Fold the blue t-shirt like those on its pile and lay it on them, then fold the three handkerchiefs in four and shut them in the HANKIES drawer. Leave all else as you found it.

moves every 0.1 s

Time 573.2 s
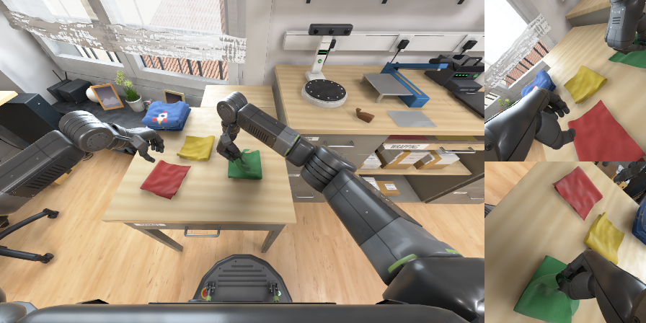C553 R495628349551586493415552511000t516540625i523552626m504547626r487548622l473549609e552585307 L423614343500600500475500403031t515476624i521431625m504430625r488430622l472427609e371577257 E500549

R501499499
hold
R500499499500500499500
R498501499500499497500e493492503
R497502499500499494500e489487505
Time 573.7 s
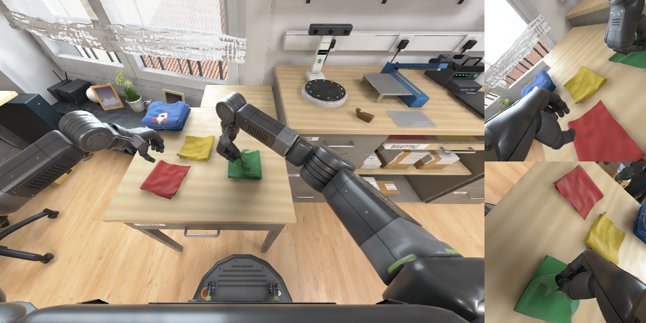C553 R494629349553585493416553511000t516540625i523552626m504547626r487548622l473549609e551584307 L423614343500600500475500403031t515476624i521431625m504430625r488430622l472427609e370577258 E500549

R495503499499499490500
R494506499498499487500e469482503
R492506499498498486500e464479501
R494505500499498486500e462481498
R495504499499499488500e465487494
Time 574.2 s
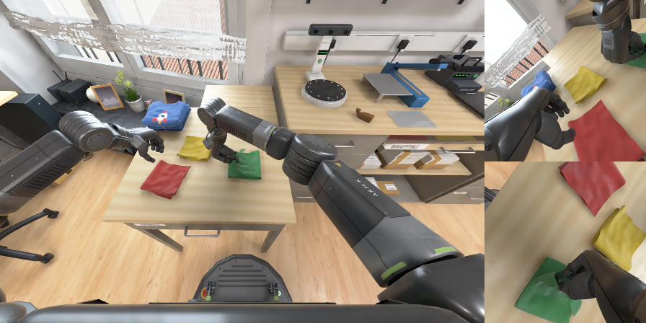C553 R491631349571570492430571507000t516540625i523552626m504547626r487548622l473549609e536575308 L423614343500600500475500403031t515476624i521431625m504430625r488430622l472427609e371577257 E500549

R496502499500499491500e471491494
R496500499t501517494i497490496m501498498r500502500l499502500e482495495
R497498500501499501500t500509497i498495498m500501499r500503500l499504500e494497499
R497497500501500503500t499497499i499505499m500510500r500508500l499509500
R497497499500500503500t499501500i499500499m500504500r500504500l500504500
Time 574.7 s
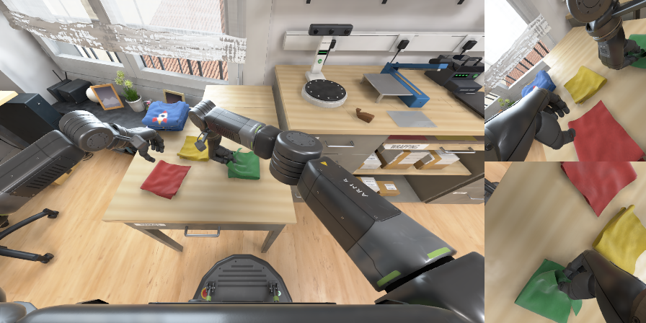C553 R489632350575566493435575507000t515540625i522554626m504550626r487551622l472553609e529572306 L423614343500600500475500403031t515476624i521431625m504430625r488430622l472427609e371577258 E500549

R496497499500499503500t500495499i499505498m500509499r500508500l501506500
R496497499t500497500i499502500m500503500r500503500
R496496499500500502500t500492500i500508500m500508500r500508500l499508500
R496496499500500503500t500497500i500503500m500502500r500503500l500504500
R496497499501500503500t500493500i500507500m500507500r500508500l500507500
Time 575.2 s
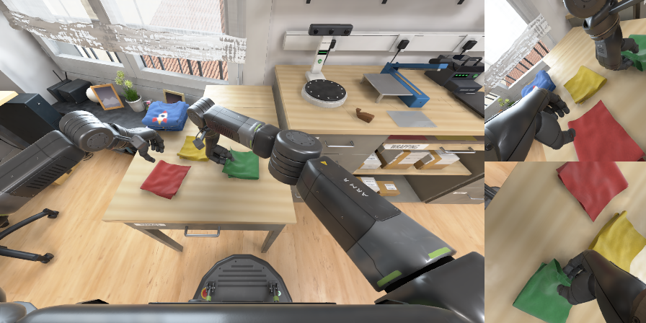C553 R487630350572569494431573506011t515534625i521560625m504560625r487560622l472562609e528571306 L423614343500600500475500403031t515476624i521431625m504430625r488430622l472427609e371577258 E500549

R497497499501500503500t500498500i500502500m500501500r500502500l501502500
R497497499500499503500t500493500i500507500m500507500r500507500l500507500
R497497499t500492500i500508500m500508500r500508500l500508500
R498498499500500501500
Rm500504500
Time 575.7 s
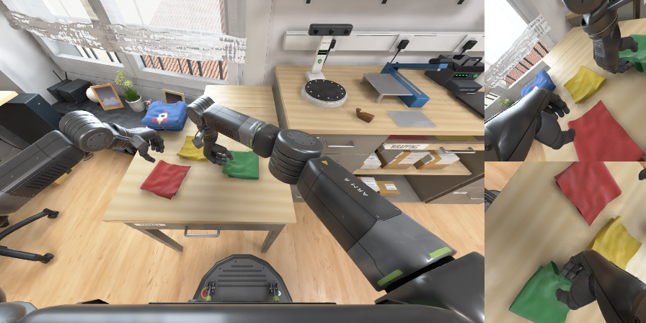C553 R484630350570572494429570506029t515525624i521569625m504569625r487570622l472572609e528571306 L423614343500600500475500403031t515476624i521431625m504430625r488430622l472427609e371577258 E500549

hold
hold
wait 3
R502498498
hold
R502499499
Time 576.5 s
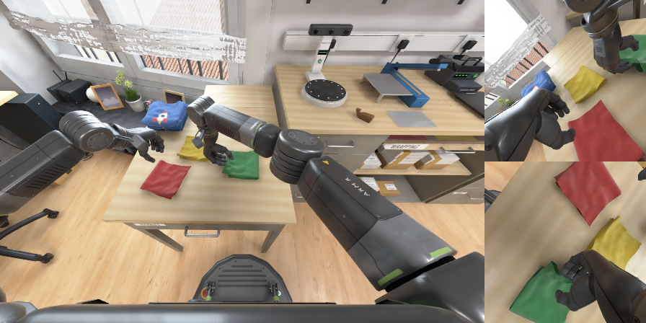C553 R485630350570572494429570506032t515524624i521571625m504570625r487571622l472573609e529571307 L423614343500600500475500403031t515476624i521431625m504430625r488430622l472427609e371577258 E500549

hold
hold
hold
R501493499501501502500e506494503
R502487499501503505500t500499500l500501500e513490508
R503481500501504507500e519488509
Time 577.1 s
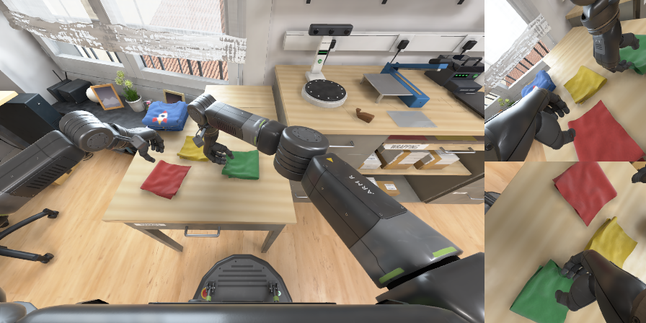C553 R485627350567574494427568508032t515524624i521571625m504570625r487571622l472573609e532569308 L423614343500600500475500403031t515476624i521431625m504430625r488430622l472427609e371577258 E500549

R503477499501505509500m500501500e522486510
R502475499501505509500e523484508
R502475499501505509500e521483507
R502480499501504507500
R502484499501504506500
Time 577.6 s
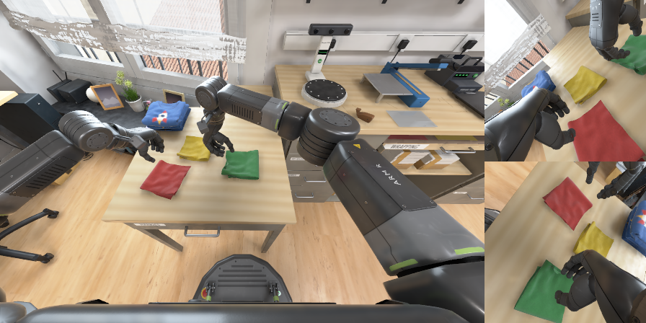C553 R485616350555583490418556516033t515523624i521571625m504571625r487571622l472573609e544562312 L423614343500600500475500403031t515476624i521431625m504430625r488430622l472427609e371577258 E500549

R501491499
L501499499
hold
hold
hold
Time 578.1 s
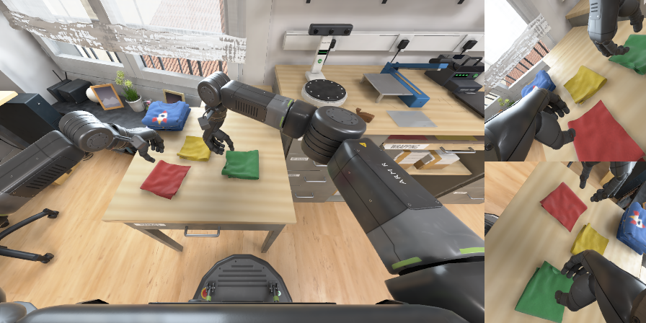C553 R484614350552585489417553517033t515523624i521571625m504571625r487571622l472573609e546561312 L423614343500600500475500403031t515476624i521431625m504430625r488430622l472427609e371577257 E500549

B495506500
B486516501
R499498497 L499498497501501500500 B476528502
L496498495 B468537503
B463543503
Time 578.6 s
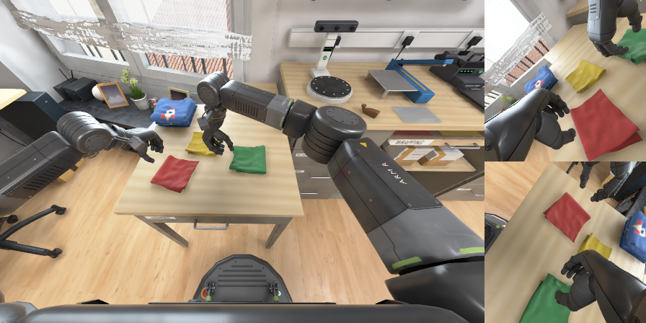C553 R484614349552585489417553517033t515523624i521571625m504571625r487571622l472573609e545561311 L423613342500600500474500403031t515476624i521431625m504430625r488430622l472427609e369576255 E500549

B460546502
B461545502
B465540502
B473532502
B481522502
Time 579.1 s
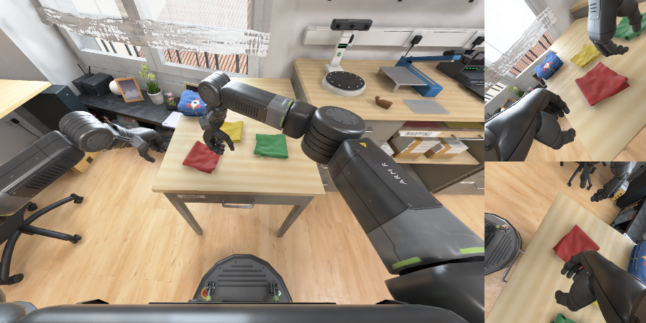C552 R485614350552584490417553517033t515523624i521571625m504571625r487571622l472573609e547561313 L424614344500600500474500403031t515476624i521431625m504430625r488430622l472427609e372577259 E500549

L504499502 B491511501
hold
hold
hold
hold
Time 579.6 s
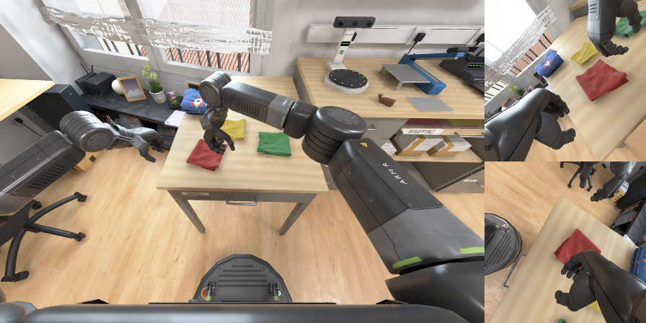C553 R485615350552585489417553517033t515523624i521571625m504571625r487571622l472573609e545561312 L423614343500600500474500403031t515476624i521431625m504430625r488430622l472427609e370577257 E500549

hold
hold
hold
hold
hold
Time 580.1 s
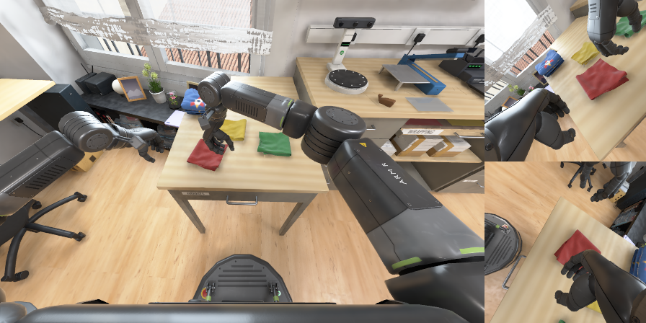C553 R485614350552585489417553517033t515523624i521571625m504571625r487571622l472573609e546561312 L423614343500600500474500403031t515476624i521431625m504430625r488430622l472427609e371577257 E500549

hold
R509499502501503501500 L506499501t500499500m500501500l500501500
R518499506502507502500 L513499503499501500500
R528499512503512503500 L521500505
R533500514504515504500m500499500 L525500507499502501500
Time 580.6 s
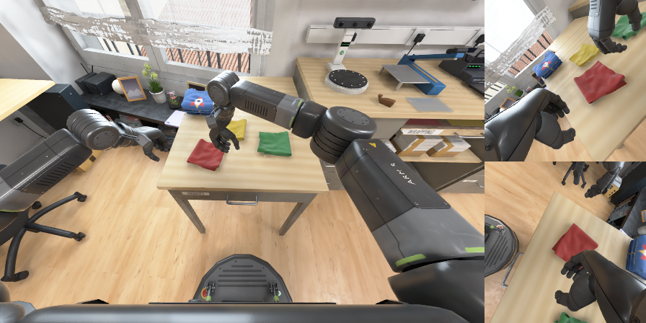C553 R491614353549586487418551527033t515523624i521571625m504571625r487571622l472573609e553562313 L428614345500600499473499404030t515476624i521431625m504431625r488430622l472428609e373579261 E500549

R535501514504516504500 L525501507499502501500
R533501513504515504500t500501500i500501500m501500500l500499500 L524502506499502501500
R531502512504515504500i500499500m500499500 L523503506498502501500
R530502511504515504500i500501500m500500501r500499500 L521504506
R529503511504516504500i500499500m500499500e527501495 L521504506499501500500
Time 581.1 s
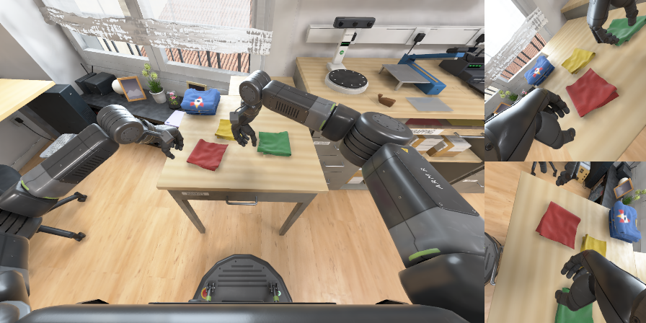C553 R507616360538591481426542552032t515524624i521571625m504570625r487571622l472573609e570564311 L440616348499600496470496405030t515476624i521431625m504431625r488430622l472428609e381585271 E500549

R528504511504516504500i500501500 L520504505499502501500
R527504510504516504500i500499500 L520505505499502501500
R525505509504515504500i500499500 L519506505499502501500i500501500
R523505509504515504500t501504500m500499500 L517507505498502500500
R522506508504516504500t500501500i500499500l500499500 L516507505
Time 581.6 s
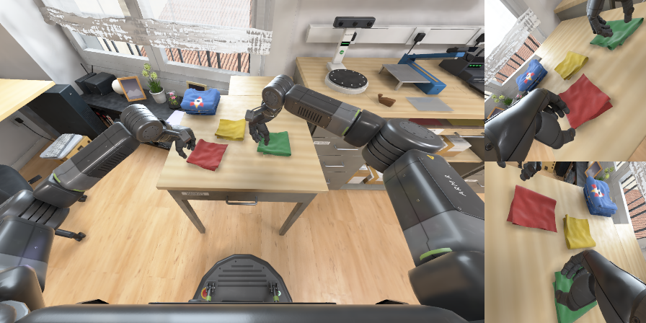C553 R520619365525594479441532574030t515524624i521570625m504570625r487570622l472573609e582566307 L449620351497600493467493406029t515476624i521431625m504431625r488430622l472428609e387589278 E500549

R520506506504516504500t500504500i500499500 L515507504499501500500
R518506505504515504500t500499500r500499500 L514507504499502501500
R516507505505515504500 L512507504499502501500
R514508505504515503500i500499500l500499500 L511507504499502501500t500499500r500501500l500501500
R513507504504516503500 L510508503499502501500
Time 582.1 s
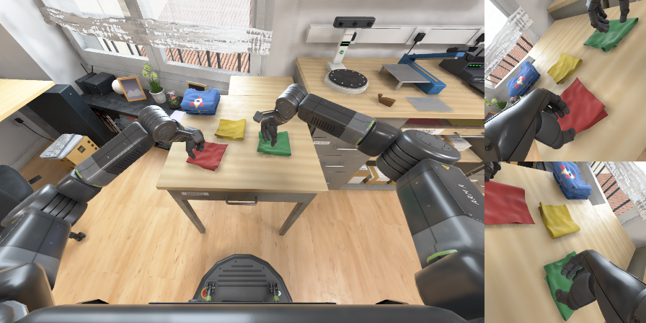C553 R528623369512597480463523590029t515525624i521569625m504569625r487569622l472572609e590570303 L456624354496600491464490407029t515475624i521432625m504431625r488430622l472428609e393591283 E500549

R511508503504516504500e510504494 L509509503498502500500
R509508501504514504500 L508509503
R507508501504512503500 L507509502499501500500
R505510500503509502500 L506510502
R504513500502506501500 L505512502
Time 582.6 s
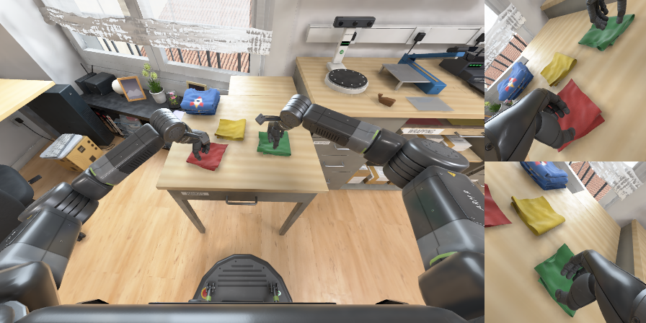C553 R532628370502599485485515598028t515525624i521568625m504569625r487569622l472571609e594573300 L460629356496599488462488408028t515475624i521432625m504431625r488431622l472429609e397593285 E500549

R504515500502503500500 L504513502
R503516500502503500500 L504513501
R502514499501503500500 L503511501
R501510499501502500500 L501509500
R500505499 L500504500
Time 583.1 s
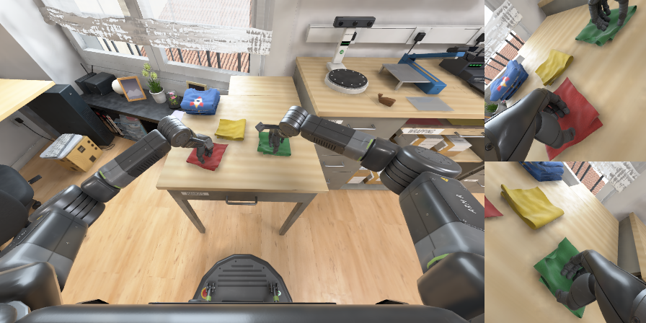C553 R533636371501599487490513599028t515525624i521568625m504569625r487569622l472571609e594577299 L461636357496599488462488408028t515475624i521432625m504431625r488431622l472429609e399596284 E500549

hold
R500501499 L500500499
hold
Ri500501501
Ri500502501 Li501499500
R500501498m499501501
R501501494 L500500496
R501501489 L500500492500499501500
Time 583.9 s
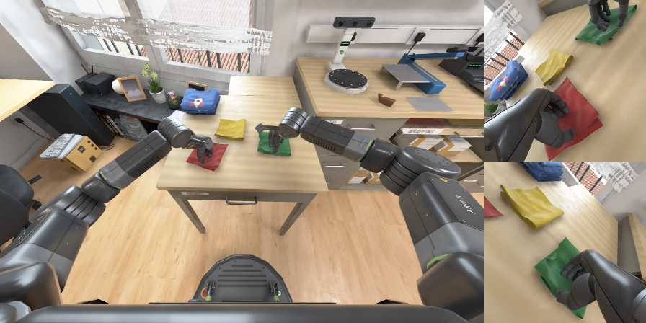C553 R533636371501599488490512599028t515525624i521568626m504569626r487569622l472571609e594577299 L461636357496599489462488408028t515475624i521432625m504431625r488431622l472429609e399596284 E500549

R501501483i500502500 L500500488500497501500
R501501479 L500500486500497500500m500501500
R502501477 L499500485500497500500
R502501477e511499493 L499500484499497500500
R502501477499501500500i501500500m501500499e510498493 L499500485499496500500i499500500
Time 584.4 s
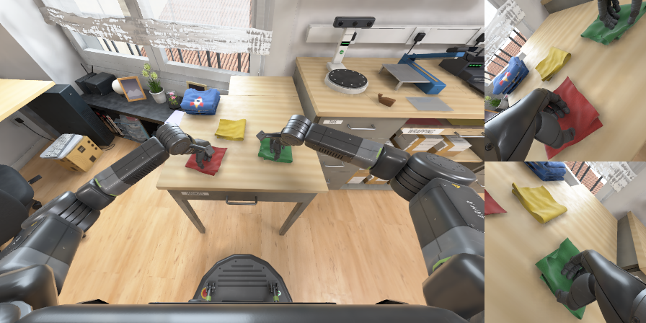C553 R534636361501599489490511599029t515525624i521570625m503569626r487569622l472571609e600578295 L461636350496599489467488406028t515475624i522431625m504432625r488431622l472429609e396597281 E500549

R501501477i501499500 L500500485500496500500
R501501477 L500500484500497500500
R501501477 L499500484500497500500i500500501
R502501477i500499500 L499500485499497500500m500499500
R502501478 L499500485499497501500e494499496
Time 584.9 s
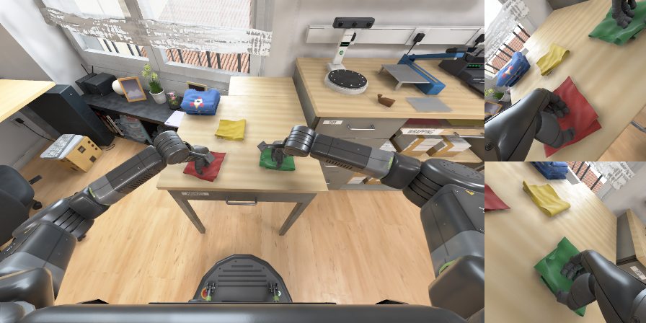C553 R534636350501599489491511599029t515525624i522569625m504569625r487569622l472571609e605578291 L461636343497599489473489404028t515475624i521431626m504432625r488431622l472429609e394599277 E500549

R502501478 L499501485499497501500i500501500
R501501477i499499500 L499501485500497500500
R501501477 L500501484500497500500
R501501477i499499500 L499501484499496500500i501501499
R502501477i500499500e507498494 L499501484499496500500
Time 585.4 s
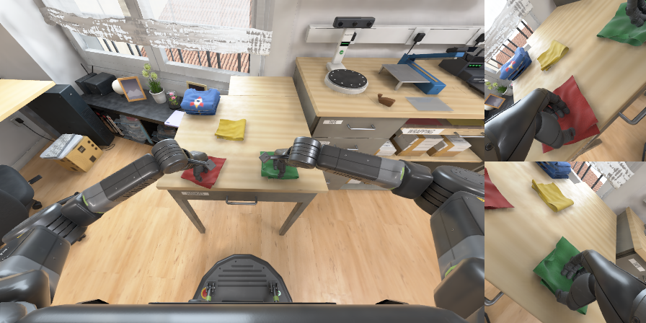C553 R535636340501599489491511599029t515525624i521569625m504569625r487569622l472571609e609579287 L461636336498599489479489403028t515475624i521432626m504431625r488431622l472429609e391599274 E500549

R502501478 L499500484499497500500
R501501478 L499500485499497501500
R502500477499501499500 L499500485500497501500
R502500477 L500500485500497500500m500501500
R501501478 L500500485500497500500
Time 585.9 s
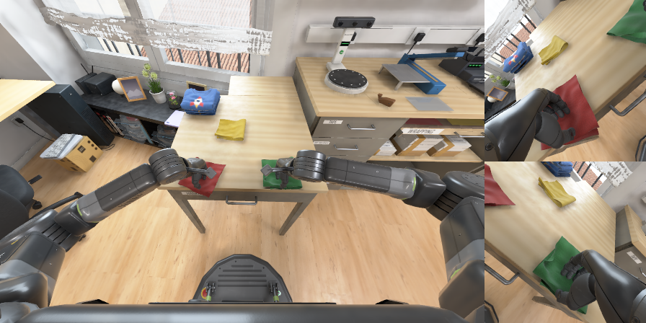C553 R535636329501599488492512599028t515525624i521568625m504569625r487569622l472571609e612579284 L460636328498599489484488402028t515475624i522432625m504431625r488431622l472429609e390600271 E500549

R501501482 L499500488499497500500i499500501
R501500486 L499500491
R501501491499500500500 L500500495
R500501496
hold
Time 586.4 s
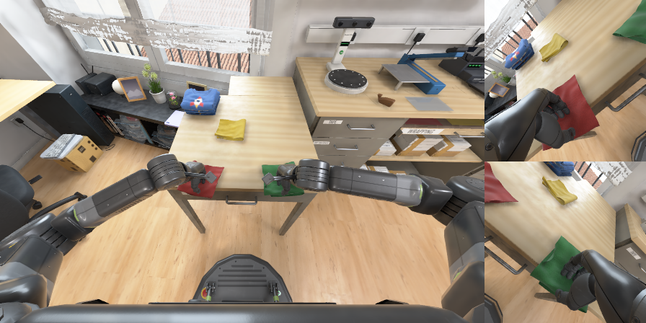C553 R536636323501599488492512599028t515525624i521568625m504569625r487569622l472571609e614580282 L460636325499599488487488402028t515475624i521432626m504432625r488431622l472429609e389600269 E500549

hold
R500494499i501500501 L500495499m500499500
R500487499 L500489499
R501481501 L500482501
R501479502i500501499 L501479503
R502482501502499500500 L502481506501500500500
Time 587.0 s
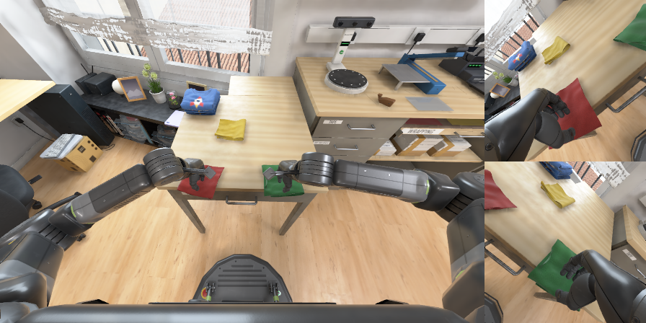C553 R536630323501599488492512599028t515525624i522568626m504569625r487569622l472571609e614577283 L460630325498599488487488402028t515475624i521432626m504431625r488431622l472429609e389599272 E500549

R504488501505498501500t500499500l500501500 L503485509
R508492502507497501500e511492490 L504488517502501500500
R512494502507497501500m500501500r500501500 L507489525502502500500
R517494504507497501500 L509490533502502500500
R521495504507497501500t500499500i499501500l500501500 L511491538502501500500
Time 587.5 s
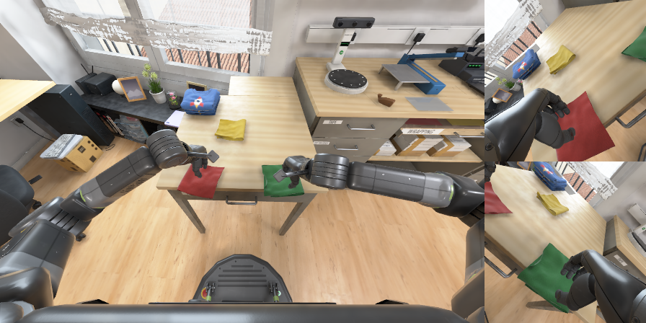C553 R541625325500600499487501599030t515524624i522569625m504570625r487570622l472572609e620574277 L463624336498600490485490402028t515475624i521432626m504431625r488431622l472429609e394597279 E500549

R525496505508497501500r500501500 L512493542503501499500
R528497506508497501500t500498500i500502500m500501500l500502500 L513494543503502499500e520493523
R532497507508497501500t500499500 L513495541e520492522
R533497507508497502500r500501500 L512496539503501500500
R529498506506497501500 L513499538
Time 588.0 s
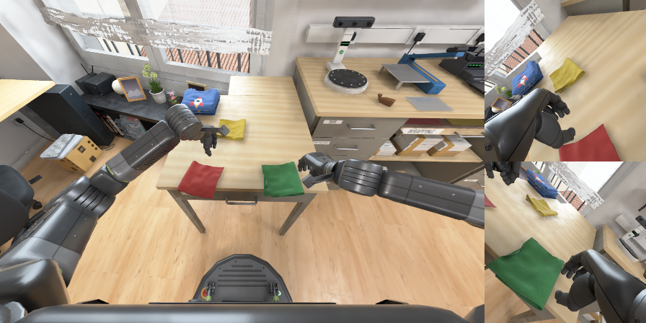C553 R556624329497599513482487597033t515523624i521571625m504571625r487571622l472574609e630567260 L470621358499600494482494402028t515475624i521432626m504431625r488431622l472429609e405594291 E500549

R522499504504498501500 L513501537502501500500
R513499503 L514502539
R504499500501500500500 L515503540501501499500
L515505539502501499500
L515506537502501500500
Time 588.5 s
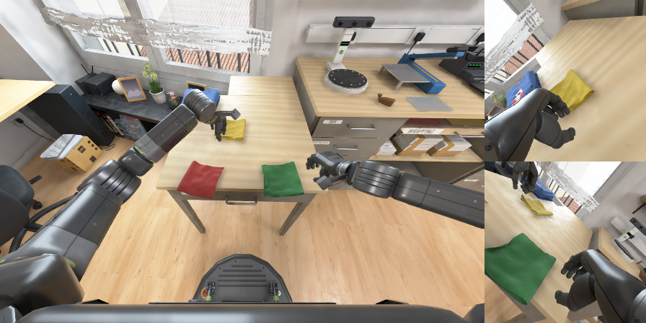C553 R562624331496599517480483597033t515523624i521571625m504571625r487572622l472574609e633565254 L478623379499600495480495402028t515475624i521432626m504431625r488431622l472429609e421590301 E500549

L514507533502501500500
L513507528
L510508521501501500500
L507508515
L505510510499499500500
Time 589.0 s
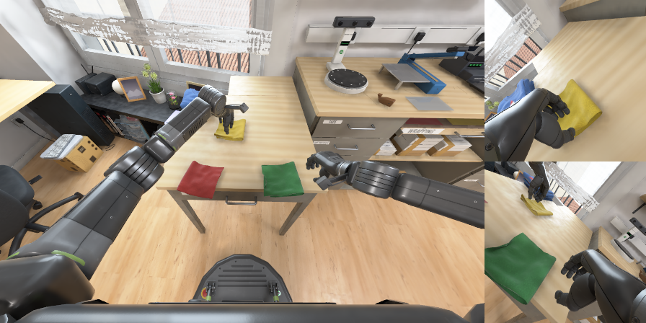C553 R562624331496599517480483597033t515523624i521571625m504571625r487572622l472574609e632565254 L484628393499600495479495402028t515475624i521432626m504431625r488431622l472429609e435585306 E500549

L504512507497498501500
L504514504496498501500
L503514503497499501500
L501512502498499500500
L500510501498499500500
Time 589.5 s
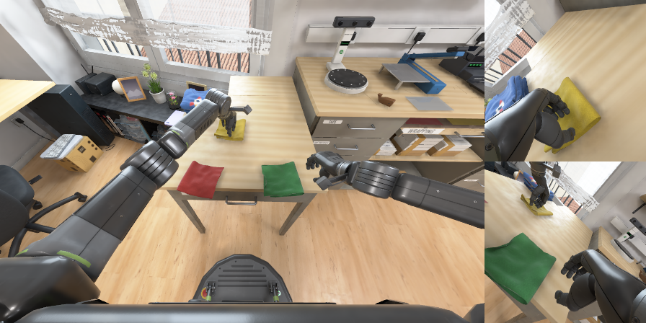C553 R562624331496599517480483597033t515523624i521571625m504571625r487572622l472574609e632565254 L486635395498599489481489402028t515475624i521432626m504431625r488431622l472429609e444582308 E500549

hold
hold
L499501498i501499500
hold
Li501498499
hold
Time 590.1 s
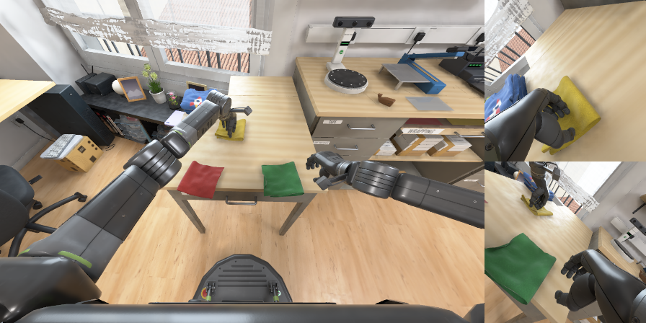C553 R562624331496599517480483597033t515523624i521571625m504571625r487572622l472574609e632565254 L486636396498599488482488402028t515475624i521432625m504431625r488431622l472429609e446582308 E500549

R498499500
hold
R498498500 Li500498501
Lt500496499r500504500l500504500
Lt500492498i500501500m500501500
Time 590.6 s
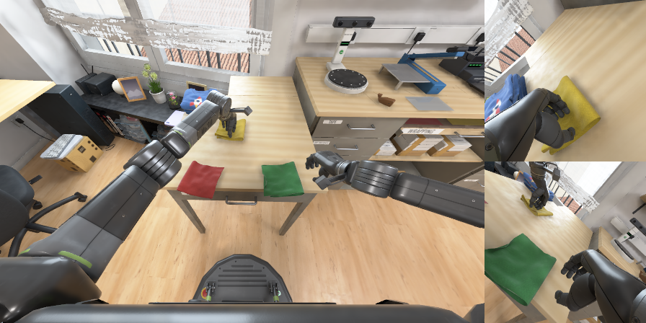C553 R562624331496599517480483597033t515523624i521571625m504571625r487572622l472574609e632565255 L486636396498599488482488402026t515473624i521432625m504431625r488433622l472431609e446582308 E500549

L499500499t501490498i500502500m500502500
Lt500494499
Lr500501500l500501500
R499499499 Lt499509502i500498501m500499501r500496500l500496500
hold
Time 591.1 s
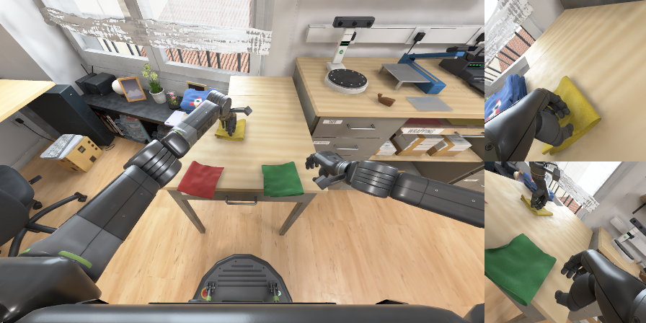C553 R562624331496599517480483597033t515523624i521571625m504571625r487572622l472574609e632565255 L486636396498599488482488402021t515470624i521433625m504433625r488434622l472431609e446582308 E500549

Li500497501m500498501
hold
L502500496
L506500492i500497501
L510501486
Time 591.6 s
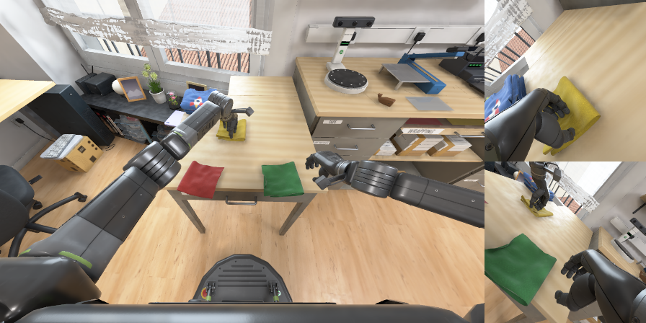C553 R562624331496599517480483597033t515523624i521571625m504571625r487572622l472574609e632565255 L488636394498599488482488402028t515475625i521431626m504431626r488431622l472429609e445583307 E500549

L512501483i500498500m499499500
L513501481
L514501480e494507496
L513501480m500500499
L511501480i501500500
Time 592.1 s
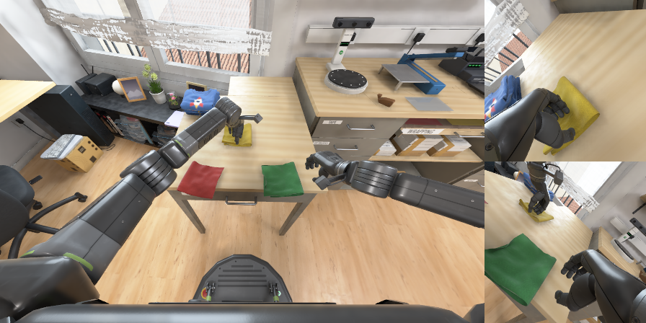C553 R562624331496599517480483597033t515523624i521571625m504571625r487572622l472574609e632565255 L495636385498599489482489402029t515475625i521430625m503431625r488431622l472429609e442588305 E500549

L510501479
L509501479i501501500m500501500
L506501479
L505501478
L503501478i500501500
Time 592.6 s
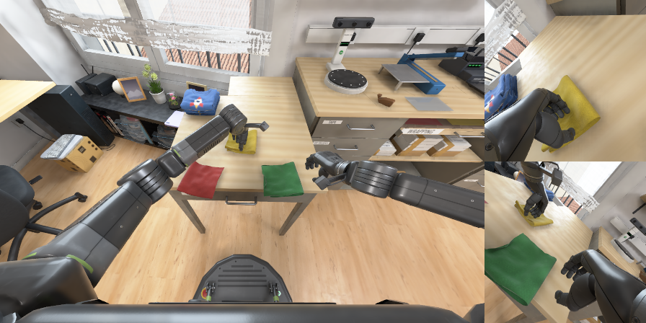C553 R561624331496599517480483597033t515523624i521571625m504571625r487572622l472574609e632565255 L499637375498599489482489402029t515475625i521431625m504432625r488431622l472429609e438593303 E500549

L502500478
L501500478
L501500477499499500500
L500501477
L501500477
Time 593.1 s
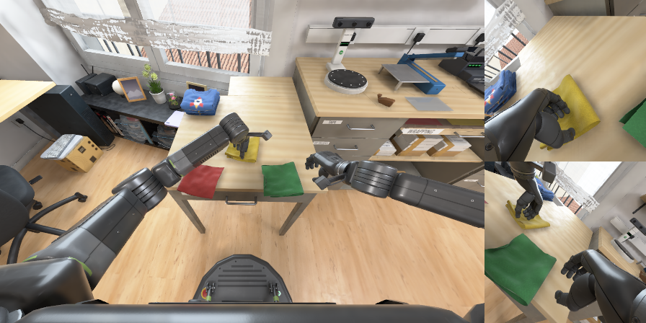C553 R561624331496599517480483597033t515523624i521571625m504571625r487572622l472574609e632565255 L500637364498599489483488402028t515475625i521432625m504432625r488431622l472429609e434598299 E500549

L501500476
L500501476i499501501e492506495
L500501476e492505495
L500501475
L499501474
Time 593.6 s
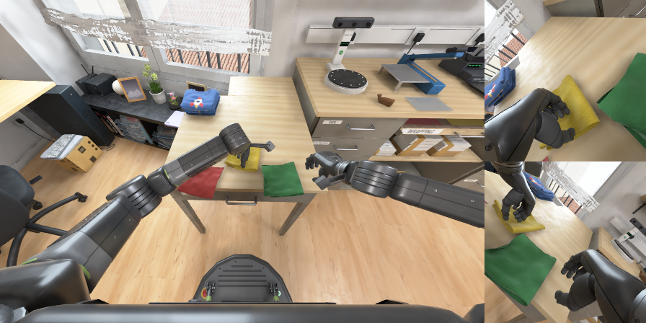C553 R562624331496599517480483597033t515523624i521571625m504571625r487572622l472574609e632565255 L501636352498599489483489402028t515475625i520432626m504432625r488431622l472429609e430601296 E500549

L499501474
L500501474i500500499
L500501474499499501500
L499501474i501499499
L499501474
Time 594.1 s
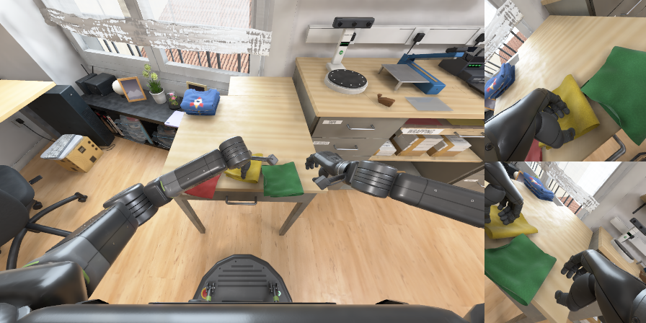C553 R561624331496599517480483597033t515523624i521571625m504571625r487572622l472574609e632565255 L501637339498599488484488402028t515475625i521432625m504432625r488431622l472429609e427605292 E500549

L499500477
L499500482
L499500490
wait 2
Li500500501
hold
